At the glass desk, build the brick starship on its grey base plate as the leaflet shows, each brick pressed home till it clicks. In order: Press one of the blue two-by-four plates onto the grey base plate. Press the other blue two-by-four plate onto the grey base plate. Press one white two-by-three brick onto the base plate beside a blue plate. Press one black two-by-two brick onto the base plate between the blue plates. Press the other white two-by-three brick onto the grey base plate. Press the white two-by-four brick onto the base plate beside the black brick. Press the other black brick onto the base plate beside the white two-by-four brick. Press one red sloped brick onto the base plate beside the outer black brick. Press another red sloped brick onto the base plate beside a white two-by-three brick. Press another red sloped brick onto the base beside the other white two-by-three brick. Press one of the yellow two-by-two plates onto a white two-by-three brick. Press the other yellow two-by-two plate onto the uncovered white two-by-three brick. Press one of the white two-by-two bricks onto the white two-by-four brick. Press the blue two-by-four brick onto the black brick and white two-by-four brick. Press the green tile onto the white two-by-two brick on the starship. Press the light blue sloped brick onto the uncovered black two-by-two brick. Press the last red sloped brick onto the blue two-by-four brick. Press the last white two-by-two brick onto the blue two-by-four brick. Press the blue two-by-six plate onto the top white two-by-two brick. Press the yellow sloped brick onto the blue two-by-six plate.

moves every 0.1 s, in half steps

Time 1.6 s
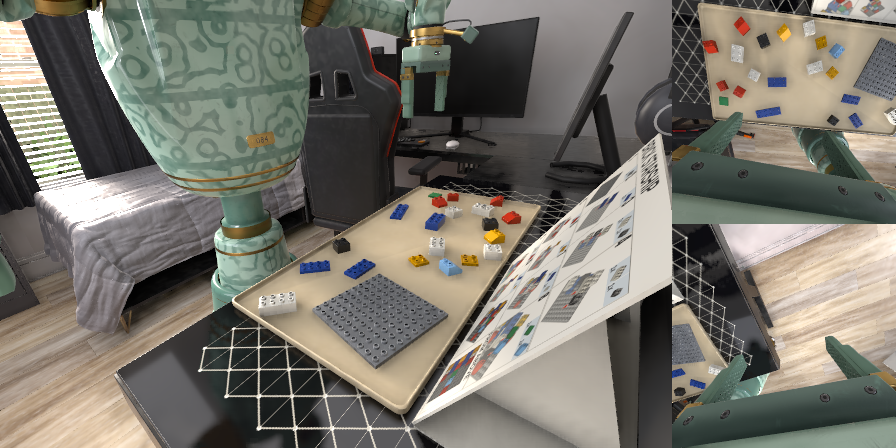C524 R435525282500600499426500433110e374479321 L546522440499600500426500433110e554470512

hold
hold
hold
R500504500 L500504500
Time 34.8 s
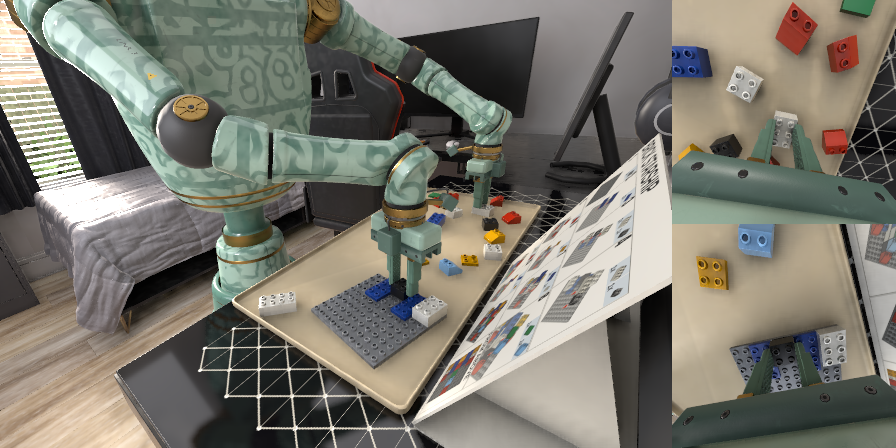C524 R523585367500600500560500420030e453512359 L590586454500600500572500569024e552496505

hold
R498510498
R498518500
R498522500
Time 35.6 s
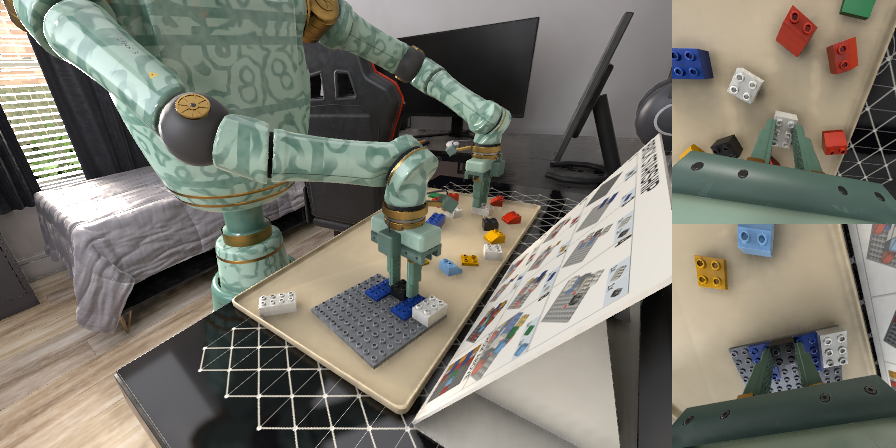C524 R523586367500600500560500420030e454512360 L590585455500600500572500569024e552496505

R498516500
R498504500500502500511
R498502500
R500498500
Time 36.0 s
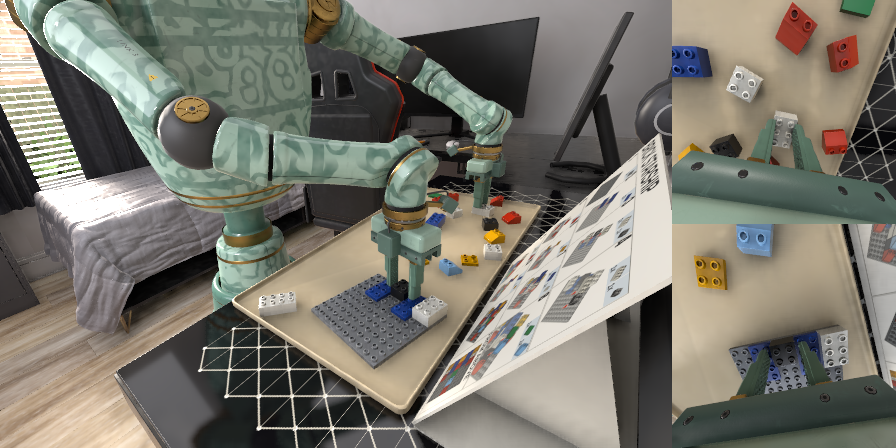C524 R523586367500600500559500419041e454513359 L590586454500600500572500569024e552496505

hold
hold
hold
R490482501500502500500 L494472496500498500500
R480468499500504500500 L485448487500494500500
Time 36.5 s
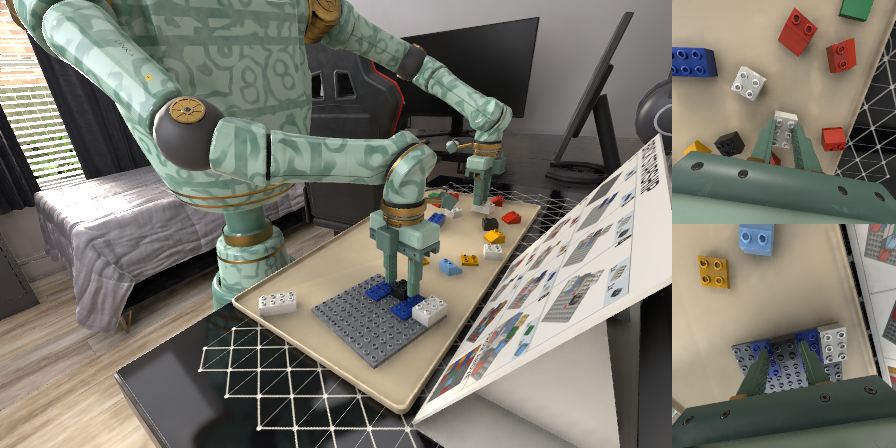C524 R522584367500600500558500419041e453513358 L589582454500600500571500570024e553495506

R464470496500508500500 L470444472500484500500
R446478497500514500500 L453456455500476500500
R426486497500518500500 L436468440500468500500
R410490498500522502500e424514447 L425476431498462502500
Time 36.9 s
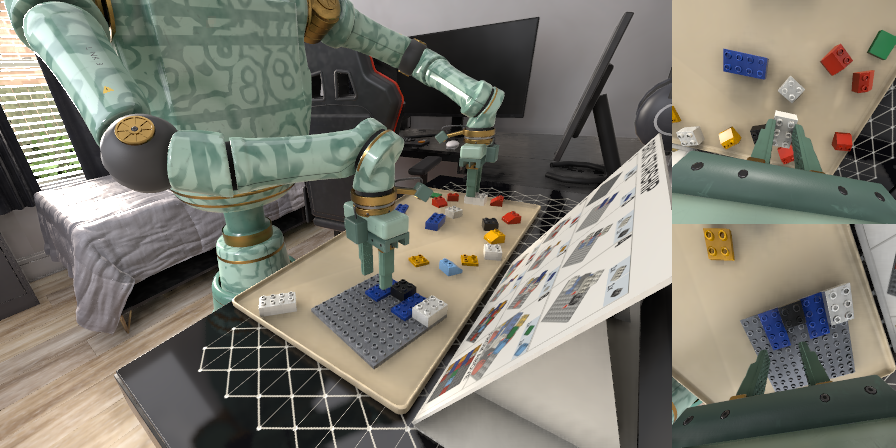C524 R509579367501600499549499413041e441516348 L578573443500600500556500583024e554491507

R398494496500526502500 L421484425498460502500
R392498497500528502500 L419490425500460500500
R389500495502528502500 L419494425500460500500
R393502495502526502500 L421496425500458500500
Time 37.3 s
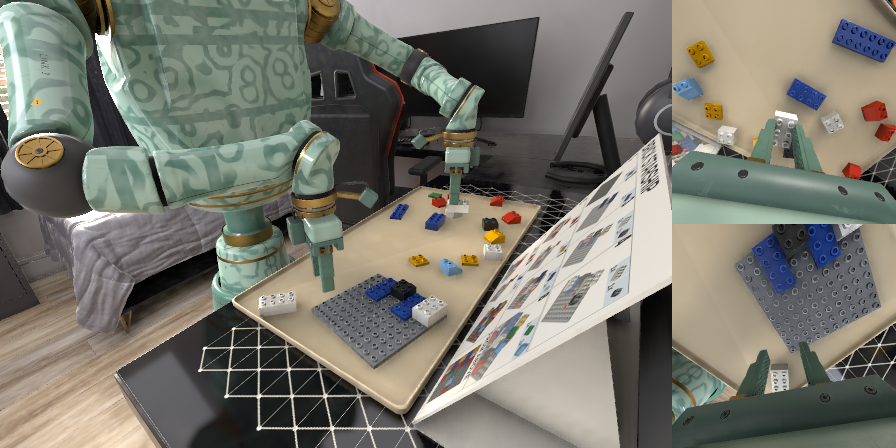C524 R486578366501600499530499405041e422519338 L561571427500600500529500596024e554498499

R404504496500524502500 L419500425500458502500
R418504497500520502500 L421502425500458502500
R438504498500516502500 L421504425500458500500
R456504499500512502500 L421506427500460500500
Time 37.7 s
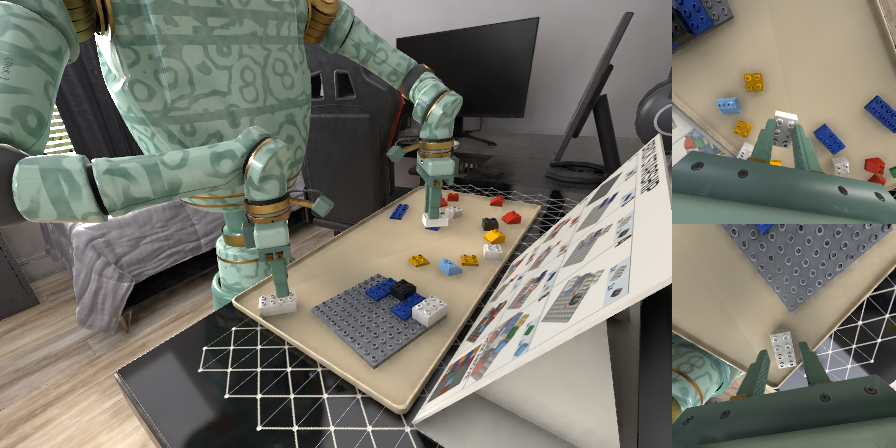C524 R470579365501600499517499401041e406519334 L543572411499600500498500600024e553508484

R474502500500506500500 L419508425498460500500
R488502501 L419510427498458502500
L421512427500458500500e465540418
L421514427500460500500
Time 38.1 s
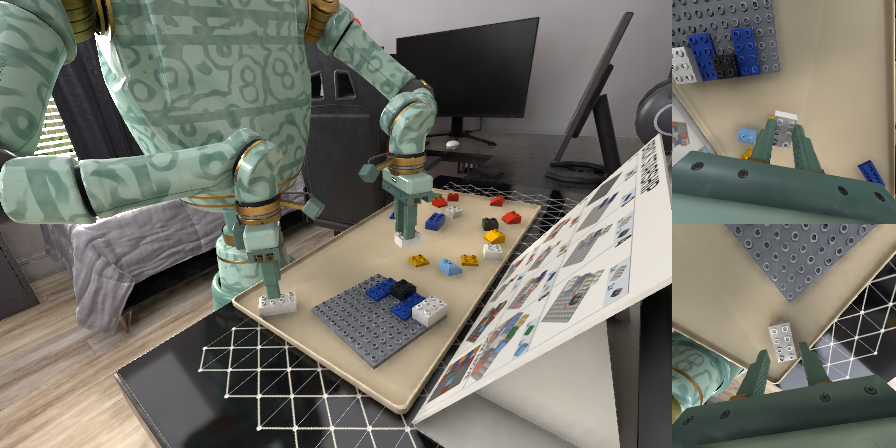C524 R468579365501600499515499401041e403519333 L526574395499600500468500595024e547516466

L421516427498460500500
L426516433498462500500
L440518446500468500500
L455518459500476500500
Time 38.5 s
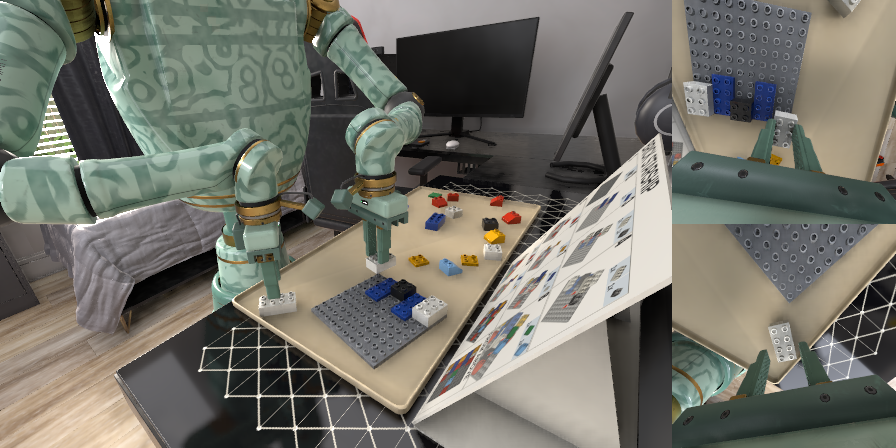C524 R468579365501600499515499401041e403519333 L511578381499600500444499583024e538522450

L474516476498488500500
L489512491498496500500
hold
hold
hold
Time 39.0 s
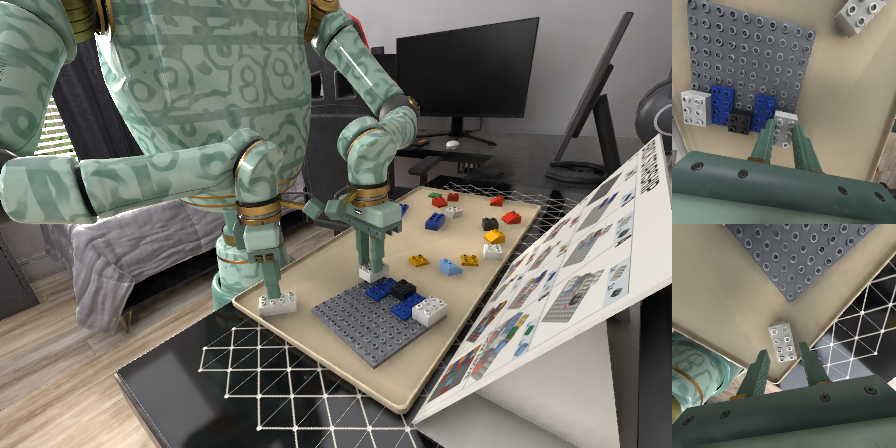C524 R468579365501600499515499401041e403519333 L509580379499600499441500581024e534523447

hold
hold
R498510500 L498506502500498500500
R498520500 L498512502
R500524500 L498514502
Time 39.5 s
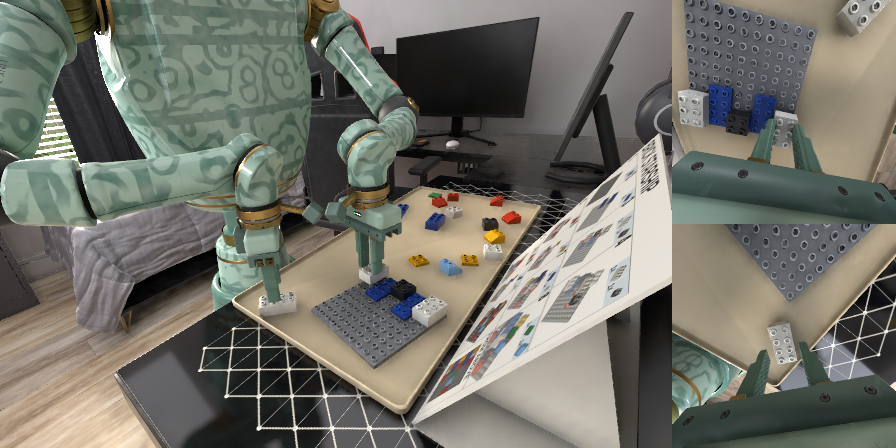C524 R467582365501600499515499401041e403519334 L509582379499600499440500580024e534524447

R500522502500502500500 L500512500
R498516502 L502508498
R500510500 L502504496
L504504498
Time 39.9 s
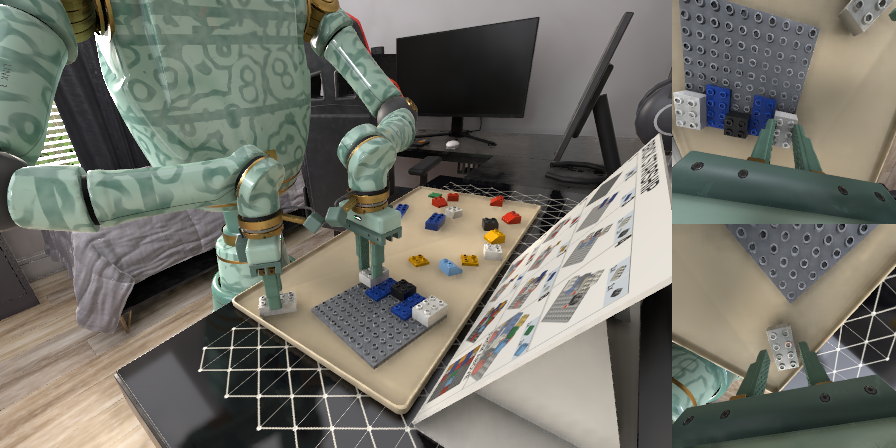C524 R467585365500600499514499401041e402521336 L509583379499600500440499580024e533524447

R500500500500500500460 L504504502
L500504502
hold
L498504500
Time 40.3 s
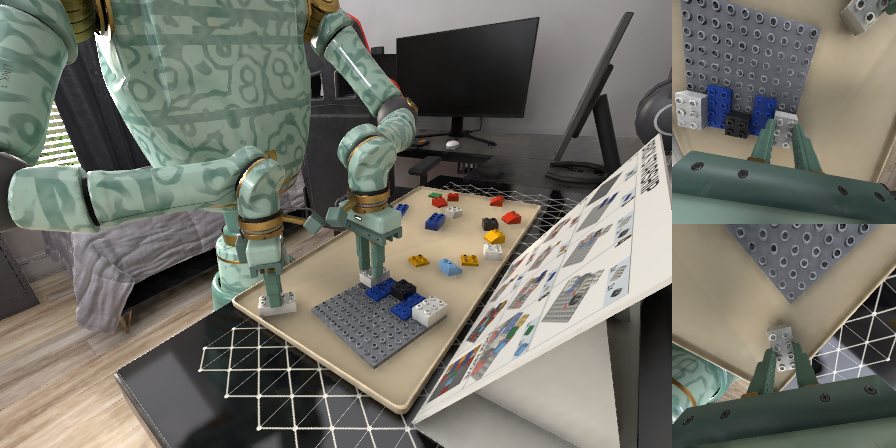C524 R467586365500600499514499401024e402521336 L509583379499600499440500580024e533524447

hold
hold
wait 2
L500512500
L500522502
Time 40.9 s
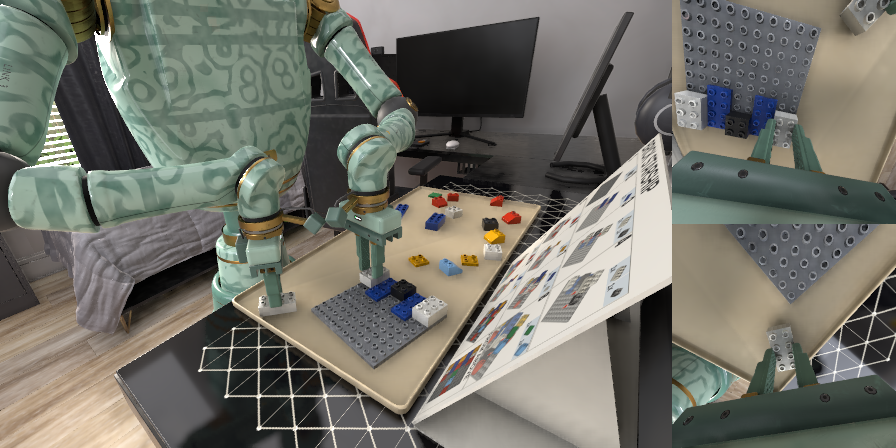C524 R467585365500600499514499401024e402521336 L509583378499600500440499580024e533524446

L500530502
L500528502
L500530502
hold
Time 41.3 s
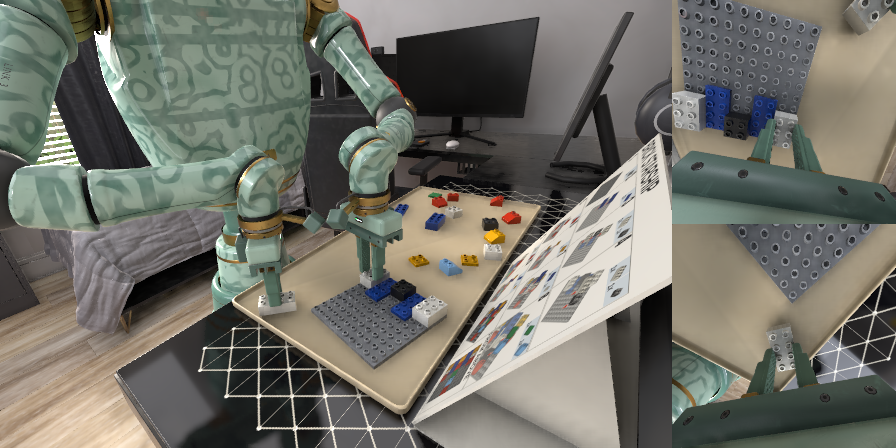C524 R467585366501600499514499401024e402521336 L509584379498600499440500580024e533524447

hold
L500516502
L500504502500500500511
L500500502
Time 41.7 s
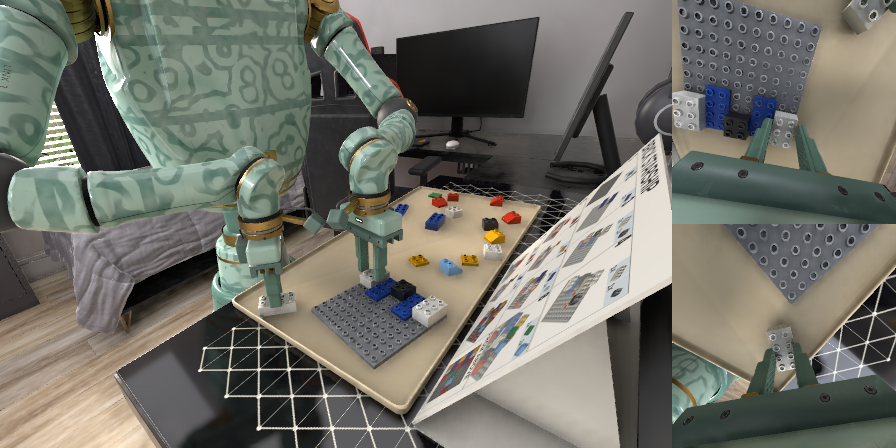C524 R467586365500600500514499401024e402521335 L509584379498600499440500580035e533524447

L498498500
hold
hold
hold
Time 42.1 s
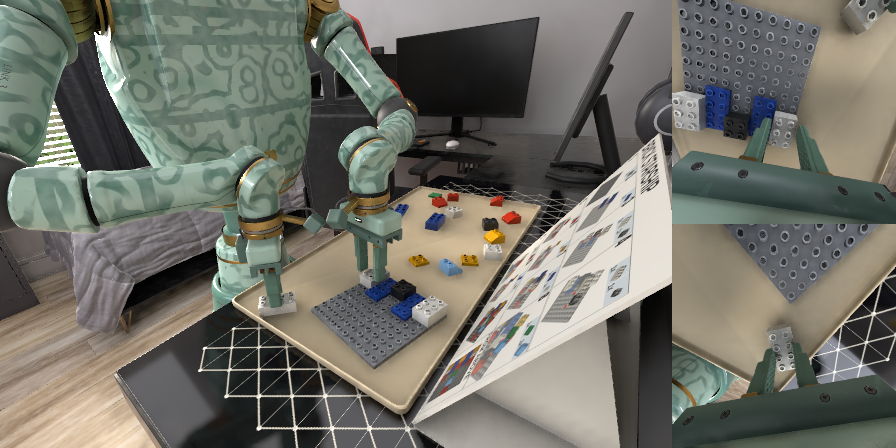C524 R467585365500600499514499401024e402521335 L509584378498600499440500580035e533524447

R502482500 L508490505
R506464500500498500500 L517482513500496500500
R522460499500492500500 L531478522500492500500
R542464495500486500500 L546480531500488500512
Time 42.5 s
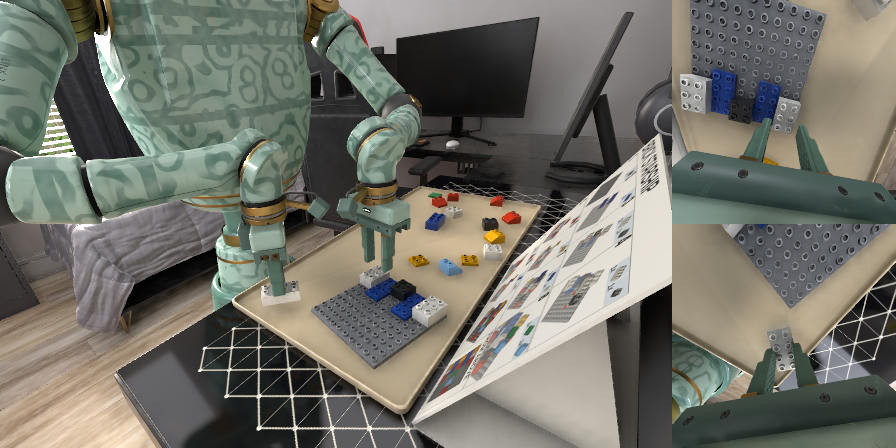C524 R471579365501600499518499402024e405519334 L514580382499600499437500578041e537523450

R570474492500480502500 L565484542500482500500
R590482490500472500500 L578488553502480500500e534486562
R602490490500468500500 L586492559500478500500
R604496489500468498500 L588496561500476500500
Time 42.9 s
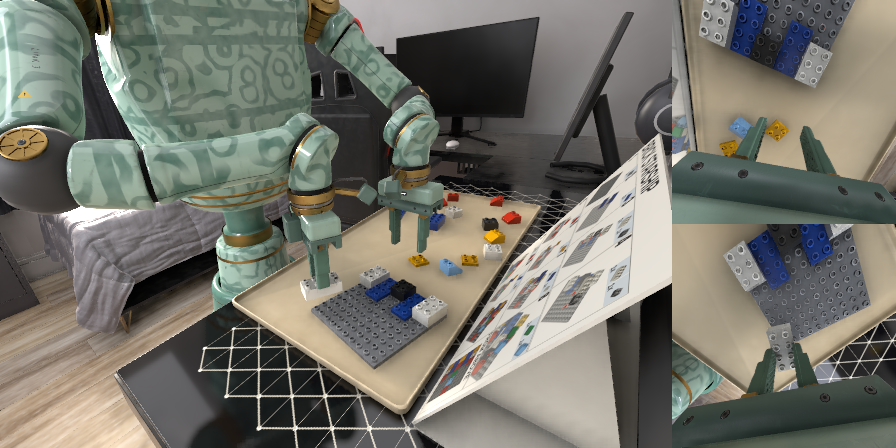C524 R491575362499600500539500408024e421516335 L531578393499600499426500567047e544519463

R604502489500468498500 L590498560500476500500
R600506490498470498500 L590498562500478500500
R580506493498474498500 L590500562502478500500
R558506494500480498500 L588500561502476500500
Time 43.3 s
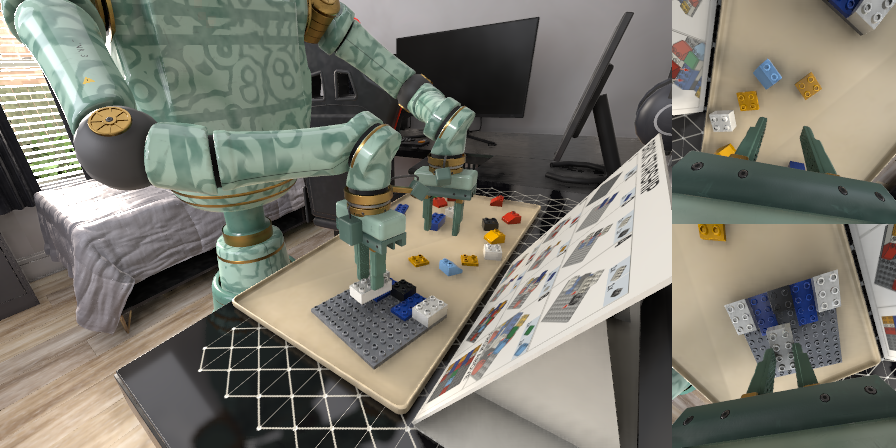C524 R510576361499600500557500418024e439514343 L551578407499600499415499553047e550513477

R534504494500490498500 L588502561500476500500
R514502497498496498500 L588502561500476500500
R504502500 L588502563500476500500
L588502561500478498500
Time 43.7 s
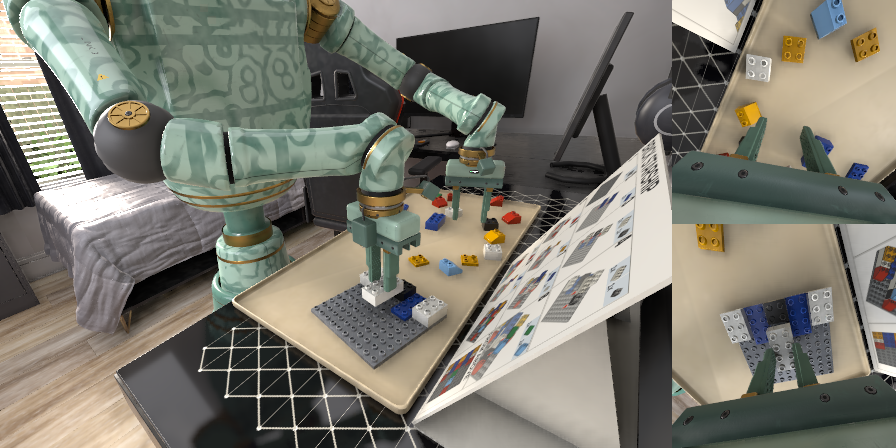C524 R513577360500600499560499420024e443513346 L571578420499600499407499537047e552507487

L580504555500480498500
L567502548500482500500
L552502537500486500500
L538500526500490498500
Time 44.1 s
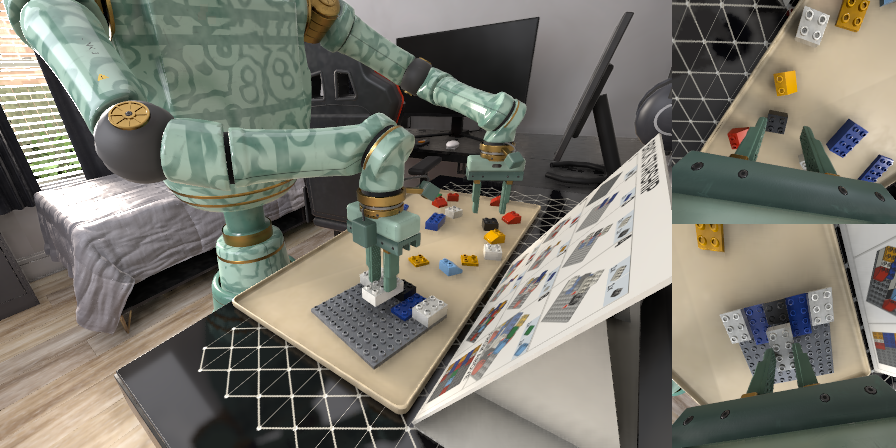C524 R513577360500600499560499420024e443513346 L585579429499600498403499525047e553504491

L521500515500494498500
L508500507
L502500502
hold
hold
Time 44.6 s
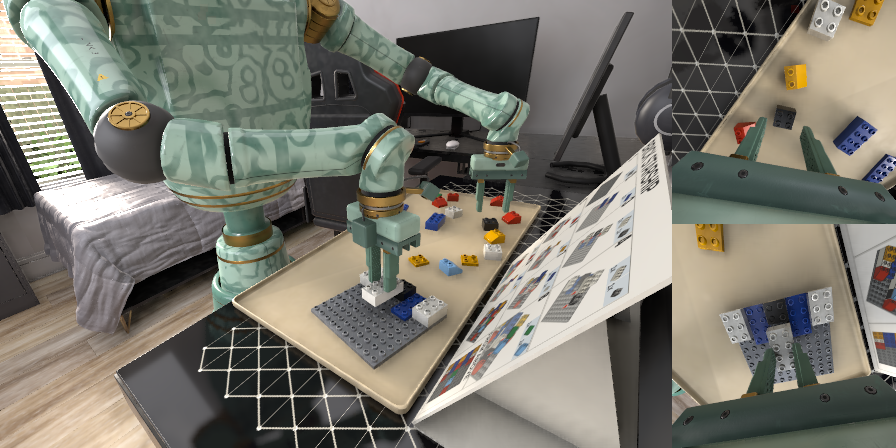C524 R513577360500600499560499420024e443513346 L587579430499600498403500523047e554504492

hold
hold
R498508500 L498512500
R498516500 L498526500
R500520500 L500532500
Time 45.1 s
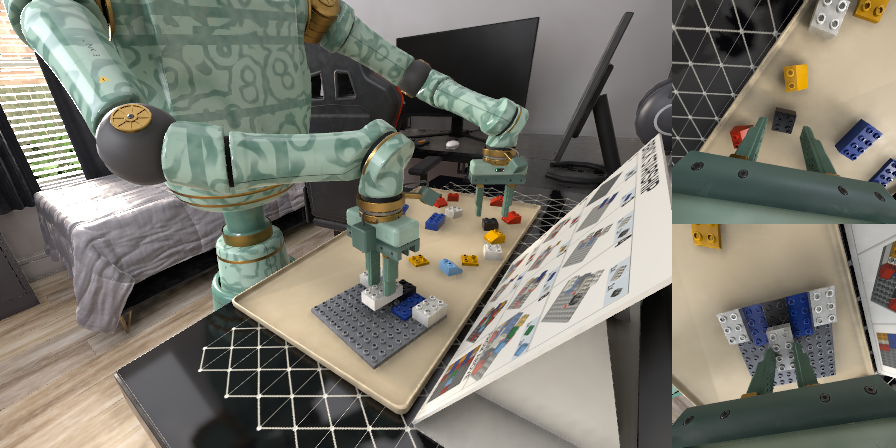C524 R513580360500600499560499420024e443513346 L587583430499600498403500523047e553505491

R500520500 L500530500502500500500
R498516500 L498522502
R500510500 L500512502
hold
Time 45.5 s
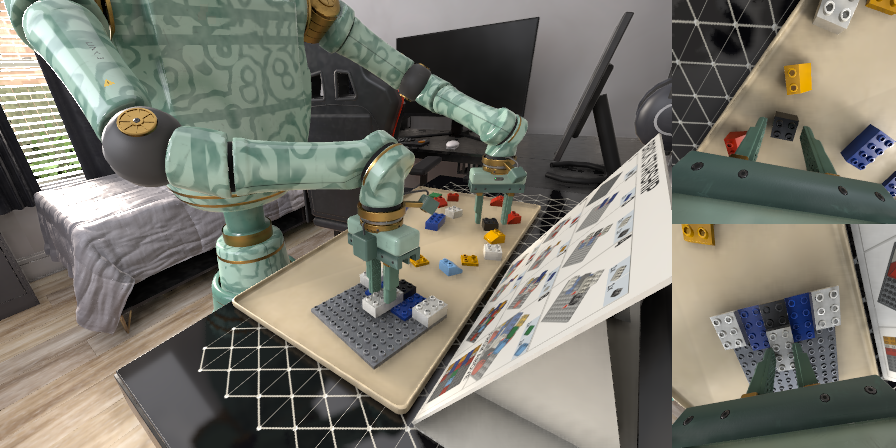C524 R513583360500600499560499420024e443514348 L587587430499600499403499523047e552507489

R500500498 L498500500500500500460
R498500500 L498500500500500500460
R496500502 L500500500500500500460
R498502502 L500500500500500500490
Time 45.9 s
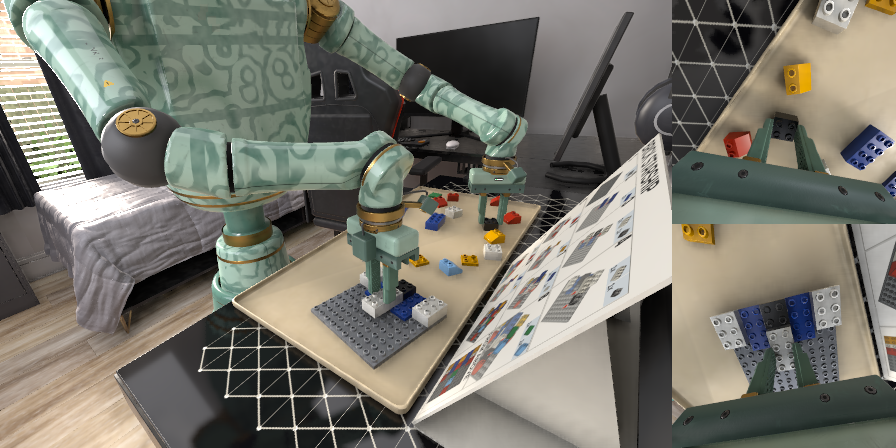C524 R513583360500600499560499420024e443515348 L587587430499600499403499523030e552507489

R502504500 L500500500500500500490
R502504502 L500500500500500500490
R502504504
R500502502
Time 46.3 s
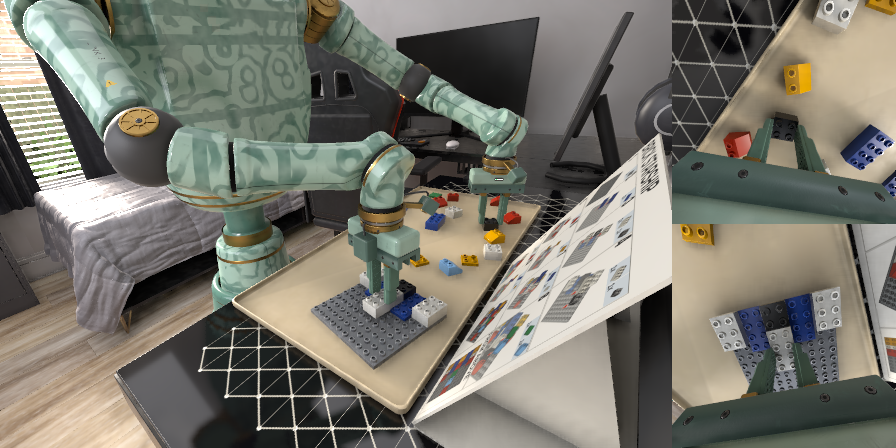C524 R513583360500600499560499420024e443515348 L587587430499600499403499523030e552507489

R498502500502500500500
hold
hold
R500512500
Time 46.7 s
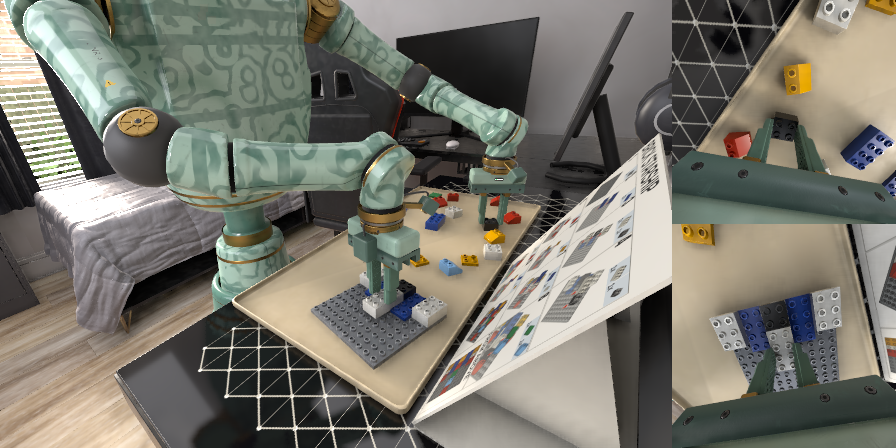C524 R513583360500600499560499420024e443515348 L587587430499600499403499523030e552507489

R500520500
R500526502
R500528502
hold
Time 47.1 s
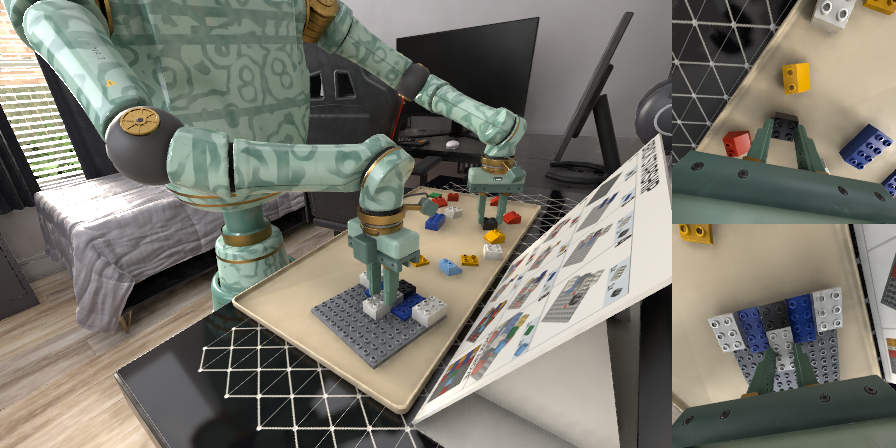C524 R513584360500600499560499420024e444515349 L586587430499600499403500523030e552507489

R498530500
hold
hold
R500516500
R500504500500500500511
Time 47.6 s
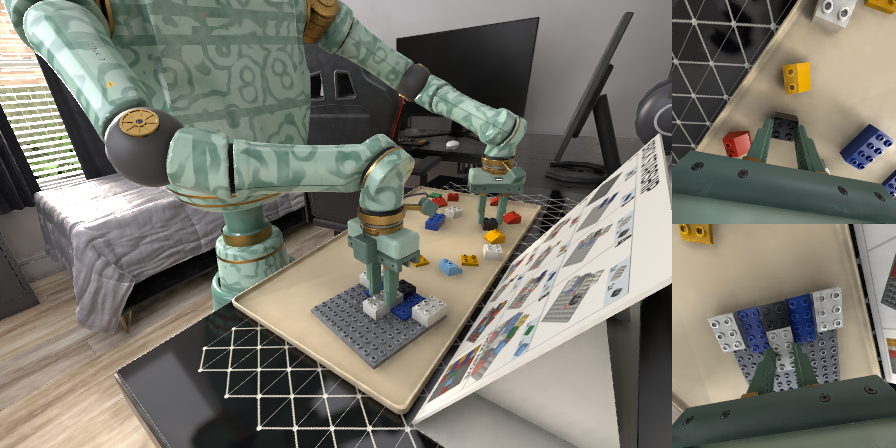C524 R513584360500600499560499420024e443515349 L586587430499600499403499523030e552508489

R500500502
hold
hold
hold
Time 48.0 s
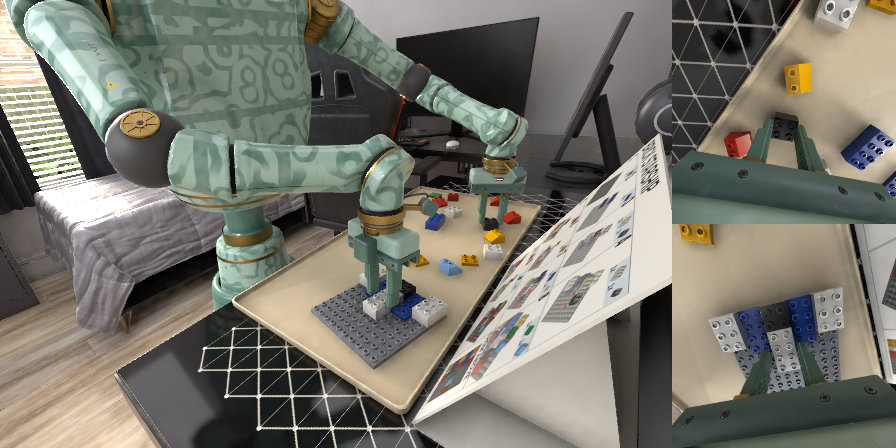C524 R513584360500600499560499420035e443515349 L587587430499600499403499523030e552508489

hold
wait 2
R494492496 L498480500
R487486491 L494462496
R475480486 L485454485500504500500
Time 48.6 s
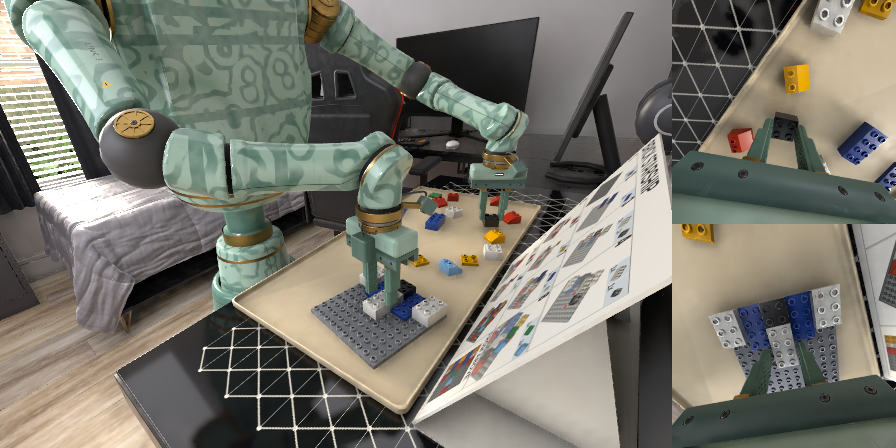C524 R512582359500600499560499420035e442515347 L586583430499600499403500523030e553506490

R465476480 L470458474500506500500
R452472471 L453464457500510500500
R442470464502500502540 L440472444500514500500
R429470458502500502540 L428478434500518500500
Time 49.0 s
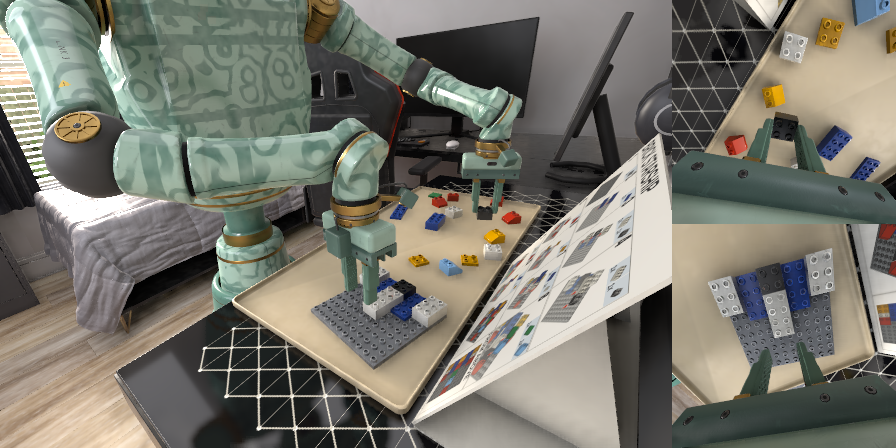C524 R502576353500600499560499420047e432514338 L577576421500600499405500531030e554505488

R423468455500500502533 L421484429500520502500
R419468451 L419488425500520502500
R419468451 L419492425500518500500e488530443
R421468453502500502500 L419494427500518500500
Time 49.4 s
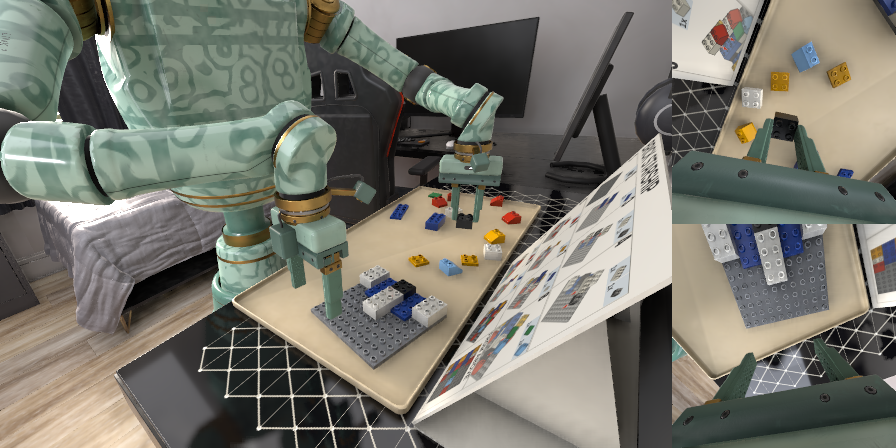C524 R485569343500600499560499420080e415510328 L560573406499600499410500544030e553510477

R427468457 L419496427498518500500
R435470462 L419498427498520500500
R446474467 L419502427500520500500
R458480475 L421504427500520500500
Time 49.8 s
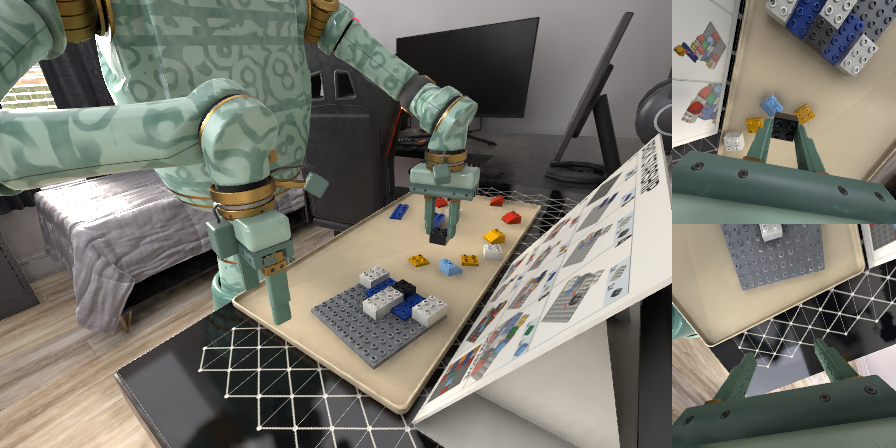C524 R471563335500600500560500420080e400504322 L542573390499600499418500557030e548515462

R471484482 L419504427500518500500
R485488491 L419504427500518500500
R494494496 L421506429500520500500
L421508427498520500500
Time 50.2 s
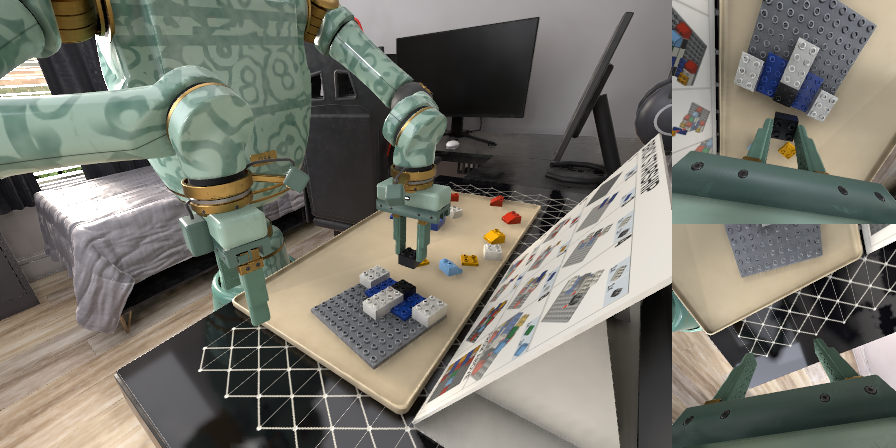C524 R467560332500600500560500420080e396502321 L524574374499600500427499568030e540517444

L419508429498518500500
L424510433498518500500
L432512438498516500500
R500498502 L445514449498512500500
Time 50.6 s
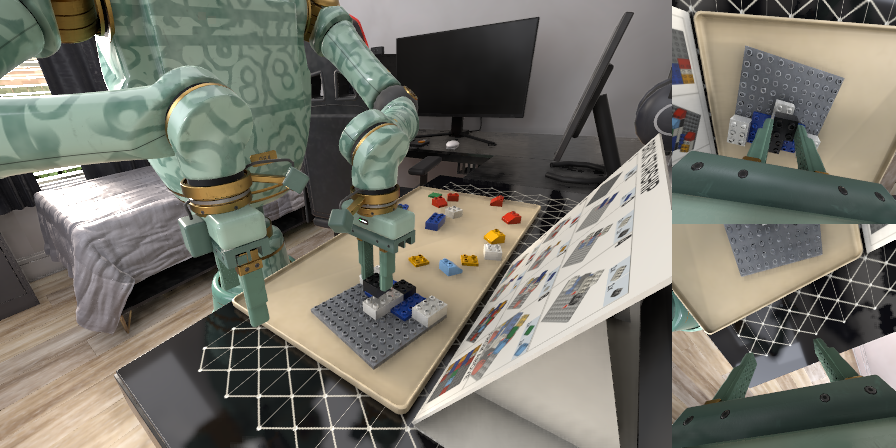C524 R467561332499600500560500420080e396502321 L508577359499600500437499577030e528517428

L462514464500510500500
L479510481
L492504493498502500500
hold
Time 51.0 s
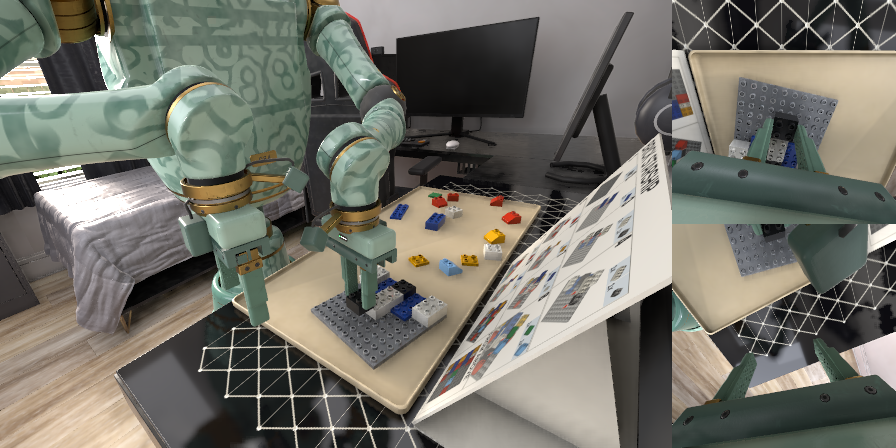C524 R467560332499600500560500420080e396502321 L502579353499600500440499580030e522516423

hold
hold
hold
hold
L500508500
